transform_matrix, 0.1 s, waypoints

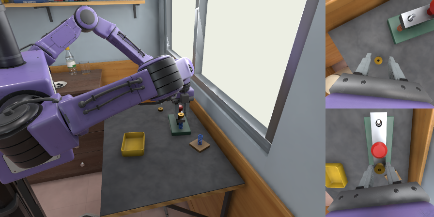R 584 -30 100, 0 0 -100, 96 -27 0, 35. L 606 186 67, 22 -31 -93, -82 -57 0, 48. Base. Camera 143 -639 558, 43 75 -50, 86 -50 -2
right matrix: 0.270 0.963 -0.004 0.584 0.963 -0.270 -0.003 -0.030 -0.004 -0.003 -1.000 0.100; gripper: 0.035
left matrix: 0.529 -0.821 0.216 0.606 -0.762 -0.571 -0.307 0.186 0.375 -0.002 -0.927 0.067; gripper: 0.048
base: 0.000 0.000 0.000

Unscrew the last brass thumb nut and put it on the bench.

right matrix: 0.656 0.754 -0.004 0.584 0.754 -0.656 0.000 -0.030 -0.003 -0.003 -1.000 0.100
left matrix: 0.528 -0.821 0.217 0.606 -0.762 -0.571 -0.306 0.187 0.375 -0.003 -0.927 0.067
